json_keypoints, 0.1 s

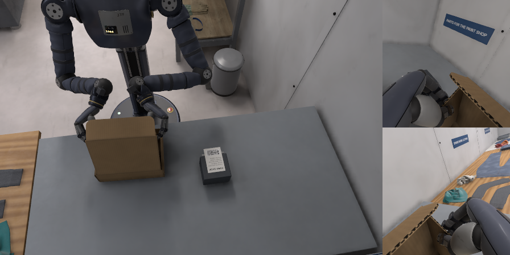R 565 -122 214, 82 19 -54, 30 -95 12, 0, tips 17 39 124, 21 53 126, 4 49 124, -12 45 119, -27 49 109. L 565 135 216, 82 -17 -54, -28 -95 -12, 0, tips 15 -42 123, 16 -56 125, 4 -53 125, -12 -46 120, -28 -51 109. Base. Camera 1089 205 1196, -49 7 -87, 9 100 3
{"right": {"points": [466.7, -145.0, 278.9, 561.9, -112.8, 212.6, 567.9, -131.8, 215.0], "thumb": [16.8, 39.0, 123.8], "index": [20.5, 53.2, 126.3], "middle": [3.7, 49.3, 124.4], "ring": [-11.8, 44.7, 119.2], "little": [-27.2, 49.0, 109.3]}, "left": {"points": [465.8, 156.2, 280.3, 561.8, 125.8, 214.3, 567.5, 144.8, 216.8], "thumb": [14.9, -41.9, 123.3], "index": [16.1, -55.9, 125.1], "middle": [3.9, -52.6, 124.6], "ring": [-11.6, -46.1, 120.3], "little": [-27.5, -51.3, 109.4]}, "base": [0.0, 0.0, 0.000]}

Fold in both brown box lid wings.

{"right": {"points": [462.3, -141.4, 269.5, 558.8, -107.9, 205.8, 565.0, -126.7, 208.4], "thumb": [13.2, 65.5, 110.8], "index": [18.5, 27.2, 112.3], "middle": [4.1, 46.7, 123.2], "ring": [-11.8, 45.2, 119.7], "little": [-27.2, 48.9, 109.3]}, "left": {"points": [460.6, 154.5, 270.3, 557.8, 122.4, 206.9, 563.7, 141.3, 209.5], "thumb": [13.2, -67.5, 110.4], "index": [19.3, -32.4, 114.3], "middle": [5.0, -46.6, 121.7], "ring": [-11.6, -47.0, 120.2], "little": [-27.3, -51.9, 109.4]}}
